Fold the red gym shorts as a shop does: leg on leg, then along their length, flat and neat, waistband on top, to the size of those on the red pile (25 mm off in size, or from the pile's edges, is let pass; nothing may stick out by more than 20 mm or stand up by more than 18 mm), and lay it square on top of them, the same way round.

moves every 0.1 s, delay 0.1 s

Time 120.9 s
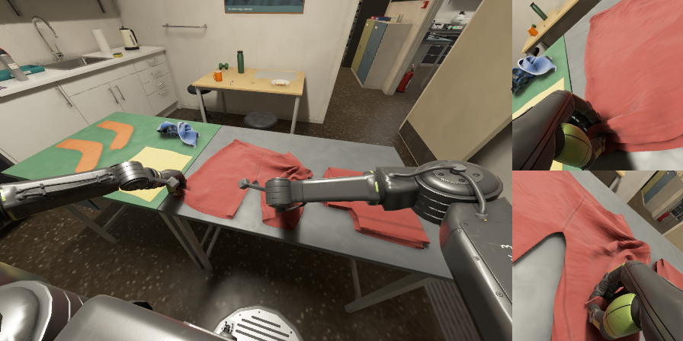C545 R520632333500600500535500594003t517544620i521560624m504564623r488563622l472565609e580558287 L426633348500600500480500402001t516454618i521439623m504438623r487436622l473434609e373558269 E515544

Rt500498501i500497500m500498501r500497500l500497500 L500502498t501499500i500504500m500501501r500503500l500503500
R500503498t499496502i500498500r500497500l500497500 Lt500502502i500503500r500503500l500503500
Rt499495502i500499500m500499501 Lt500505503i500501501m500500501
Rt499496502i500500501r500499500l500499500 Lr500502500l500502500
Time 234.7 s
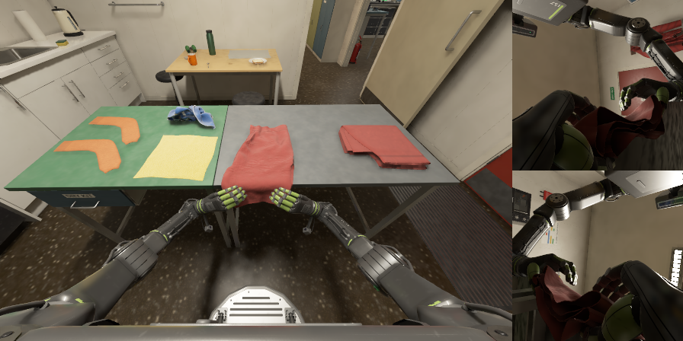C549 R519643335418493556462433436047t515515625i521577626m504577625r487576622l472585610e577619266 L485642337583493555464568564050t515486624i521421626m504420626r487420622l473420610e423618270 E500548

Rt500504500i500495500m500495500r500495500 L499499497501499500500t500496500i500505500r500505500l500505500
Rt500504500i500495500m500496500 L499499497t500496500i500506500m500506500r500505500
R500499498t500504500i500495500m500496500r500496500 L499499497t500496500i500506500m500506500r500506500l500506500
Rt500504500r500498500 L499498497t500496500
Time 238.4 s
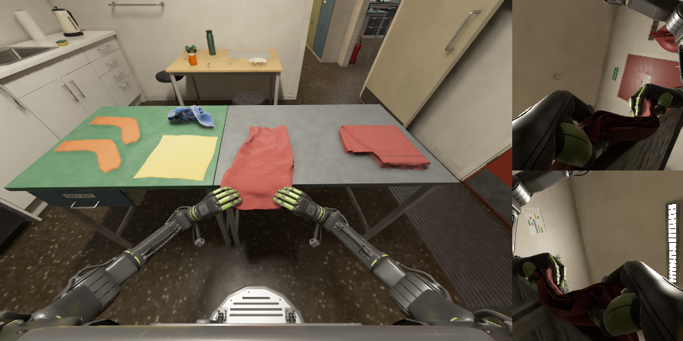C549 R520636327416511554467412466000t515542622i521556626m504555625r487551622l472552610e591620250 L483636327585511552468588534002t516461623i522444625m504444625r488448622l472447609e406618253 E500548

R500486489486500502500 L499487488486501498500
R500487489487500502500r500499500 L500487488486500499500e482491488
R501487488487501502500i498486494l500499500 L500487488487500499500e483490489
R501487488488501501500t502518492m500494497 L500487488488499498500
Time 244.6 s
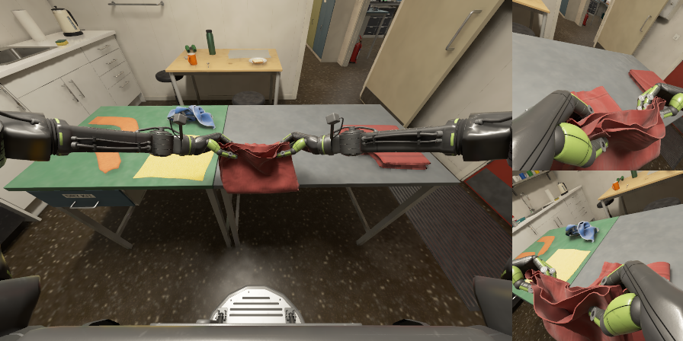C549 R519602351417550477478507597000t514542623i521555626m504555625r487549622l472551609e603537286 L482601351583551475476493403002t515461623i521444625m504444625r488449622l472448609e396537288 E500548

R499509513494502498500 L500510513494499501500e515501511
R499510512494501499500 L499510512495498502500
R500507509496501499500 L499507509496499501500
R500504504498501499500 L500504504
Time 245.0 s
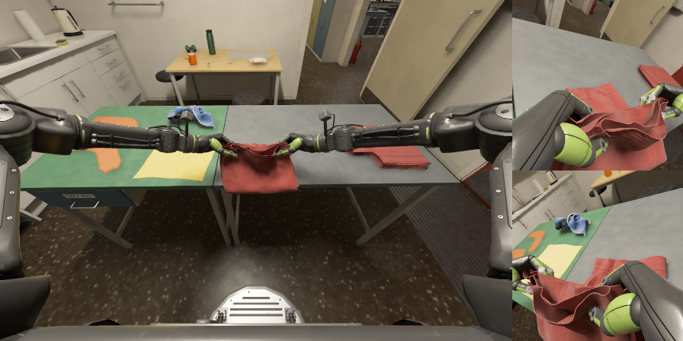C549 R519606356417549474480517596000t514542623i521555626m504555625r487549622l472551609e596536291 L482606357582550473478484404002t515461623i521444625m504444625r488449622l472448609e402538292 E500548

R500501501 L500501501499499501500
hold
hold
hold
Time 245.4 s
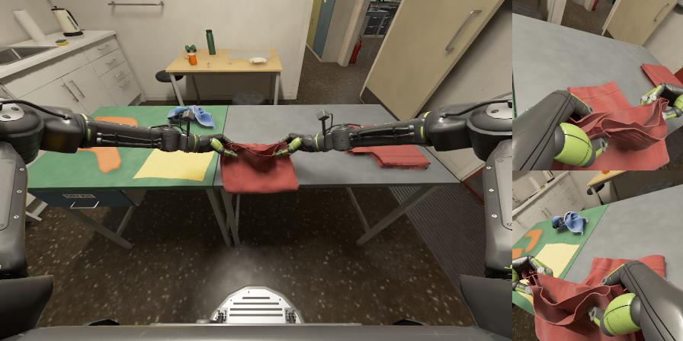C549 R519607357417550474481518596000t514542623i521555626m504555625r487549622l472551609e594537293 L481607358582550472479482404002t515461623i521444625m504444625r488449622l472448609e404538294 E500548

R500499499
hold
R500499498
L500498498
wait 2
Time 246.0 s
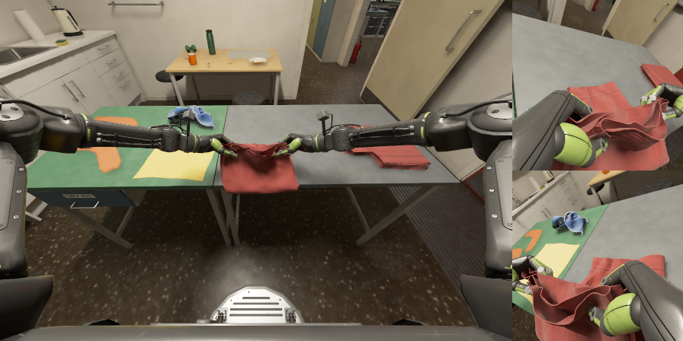C549 R519607357417550474481518596000t514542623i521555626m504555625r487549622l472551609e594537293 L481607357582550472479482404002t515461623i521444625m504444625r488449622l472448609e403538293 E500548

hold
R500500500499500500500 L499501501
R500503502 L499503502499500500500
R499505505498500499500 L500505504497500500500
R499506507497501499500 L500507505497500501500
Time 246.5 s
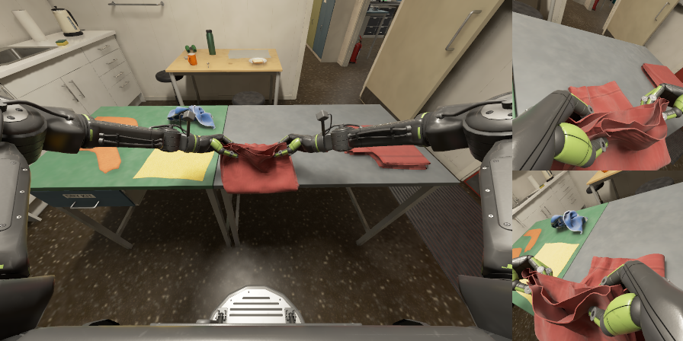C549 R519609358417550473481519596000t514542623i521555626m504555625r487549622l472551609e593537293 L481608358582550472479481404002t515461623i521444625m504444625r488449622l472448609e404538294 E500548

R500506507497501499500e492507506 L499507506497499501500
R500507506497500499500e492509506 L499507506497499501500
R500507506497500499500e491510507 L500507506497500501500
R499507507497501499500 L500508505497500501500
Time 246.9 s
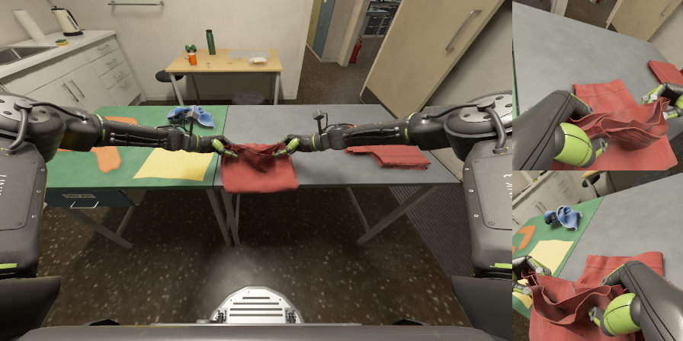C549 R519612361418550471481525595000t514542623i521555626m504555625r487549622l472551609e589539296 L481611361582549470480476405002t515461623i521444625m504444625r488449622l472448609e408539296 E500548

R499507507497501499500 L499508506497499501500e507508504
R500507507498501499500 L499507506497499501500e506511505
R499507507498501499500 L499507506497500501500
R500507507497501499500e490511506 L499507506497500501500
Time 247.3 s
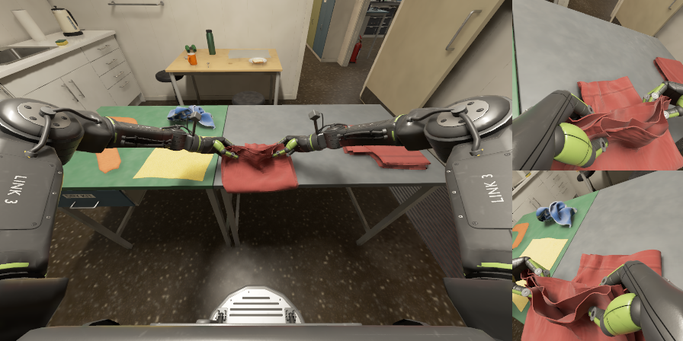C549 R519616365418549470483529594000t514542623i521555626m504555625r487549622l472551609e586542298 L481616364581549468480471406002t515461623i521444625m504444625r488449622l472448609e411543298 E500548

R500505505e494511504 L499506504498499501500
R500502502499500499500e497507502 L500503502499499501500
R500499500
R500499499500500500500
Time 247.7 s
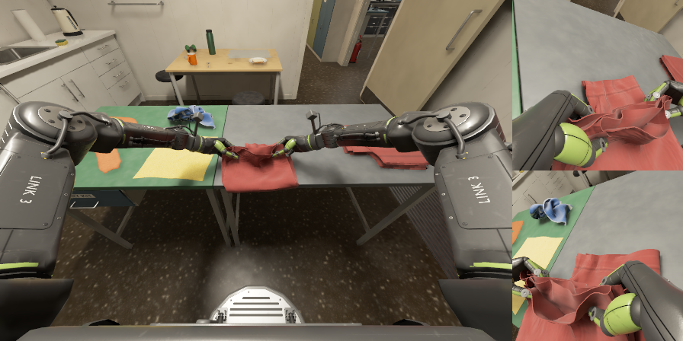C549 R518618367419549469484532593000t514542623i521555626m504555625r487549622l472551609e583546299 L481618366581549467482468407002t515461623i521444625m504444625r488449622l472448609e414545300 E500548

hold
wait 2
Rt503517493i499487495r500501500l500501500 Lt502482493i500512496m501505498l500499500
Rt502506497i499496498m500502499r500508501l499506501 Lt501492497i500504498m501499499r499493500l499493501
Rt501490501i500509500m500511500r500517501l499514501 Lt500508500i500491499m500489500r500486500l498485501
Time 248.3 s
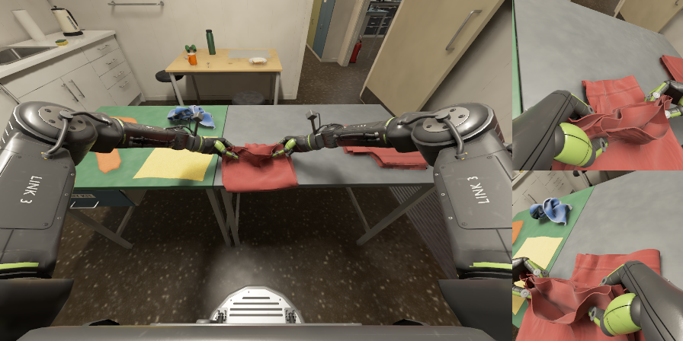C549 R518618367419549469484532593000t514542623i521555626m504555625r487550622l472552609e583546300 L481618366581549467482468407002t515461623i521444626m504444625r488449622l472447609e415545300 E500548

Rt501480502i500516500m500514500r500520500l500521500 Lt500517501i500485500m500486500r500482500l500480500
Rt501479502i500516500m500514501 Lt500519501i500484500m500486500r501489499
Rt500487501i500510500m500508500r500508499l501509499 Lt500512501i500491500m500493500r500491499
Ri500503500l501504499 Li500497500l501497500
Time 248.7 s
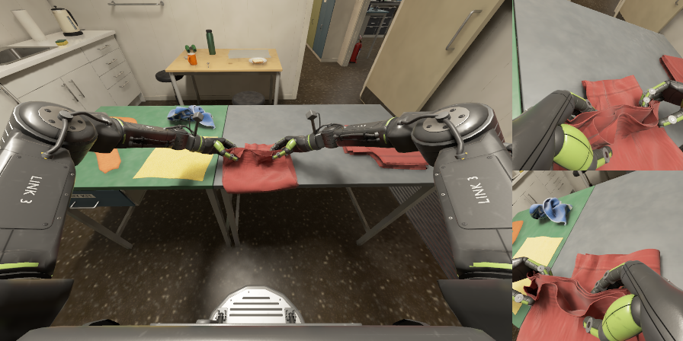C549 R518618367419549469484532593032t515523624i521571626m504570625r487570622l472572610e583546300 L481618366581549467482468407033t515477624i521429625m504429625r488432622l472427610e415545300 E500548

Ll501499500
Ri500499500 Lt500499500i500501500
Rt500501500 Li500501500
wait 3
R500499501t500499500i500501500m500501500r500501500l500501500 L500499501t500501500i500499500m500499500r500499500l500499500
R500498504501500500500t500496500i500503500m500503500r500504500l500503500 L500498504501500500500t500504500i500497500m500497500r500496500l500496500
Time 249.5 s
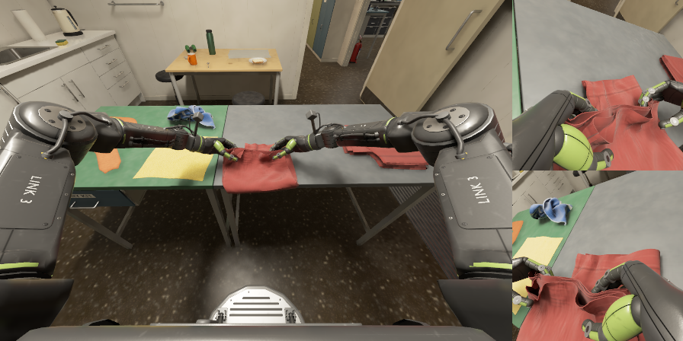C549 R518618367419549469484532593035t515522624i521572626m504572625r487572622l473575609e583546300 L481618366581549467482468407035t515478624i521428625m504428625r487428621l473426609e415545300 E500548

R501498508502500499500 L499498508502500501500
R502498510502500499500t500495500i500505500m500505500r500505500l500505500 L498498510502500501500t500505500i500495500m500495500r500495500l500495500
R504497511502500499500 L496498510502501501500e505511503
R506497510503500499500t500495500i500505500m500505500r500505500l500505500 L495498509502501501500t500505500i500495500m500494500r500495500l500495500e503511502
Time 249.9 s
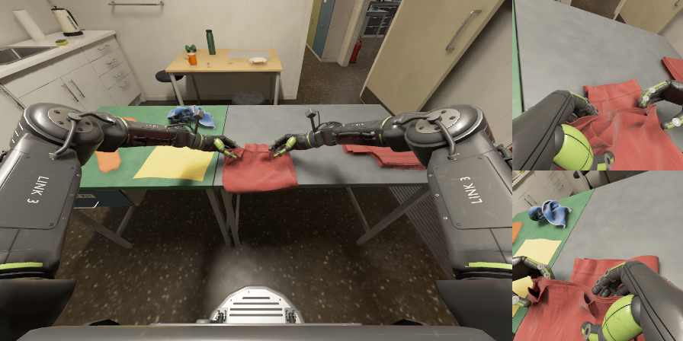C549 R519618371419551470484530594043t515518624i521575626m504576625r487576622l472578609e581547301 L480618370580550468482470406042t515482624i521425625m504425625r487424621l473422610e417546301 E500548

R507496508503500499500t500496500i500504500l500504500e498508501 L493497509503500501500t500504500i500496500e501508501
R508495507503500499500t500495500i500504500m500504500r500504500l500504500e501507500 L492495507504500502500t500505500i500496500m500496500r500496500l500496500e499506500
R510495504506500498500t500497500 L491495505505500502500e497502498
R510492502508499498500t500498500i500502500r500502500 L491492503508500502500i500498500m500498500r500498500
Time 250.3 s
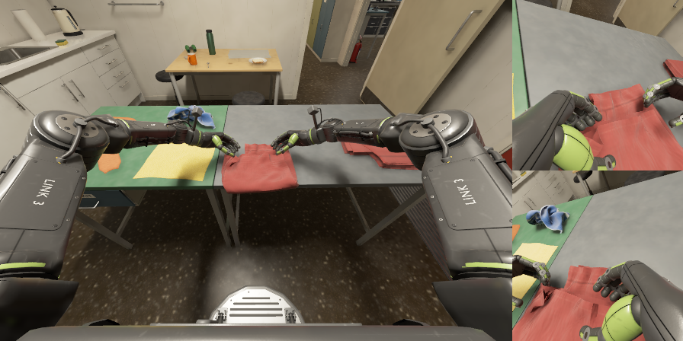C549 R522617375420553472484527595053t515513624i521581626m504581625r487581622l472584609e580549301 L477617374579554470481474405053t515487624i521419625m504419625r487419621l472416610e416549301 E500548

R510490501508499498500 L491491500508501502500
R509491499507499498500t500499500m500501500r500501500l500501500 L490490499507501502500t500501500i500499500l500499500
R509491499507499498500 L491490499507501501500
R510490499506499498500t500499500i500501500r500501500 L491490500507501501500i500499500r500499500
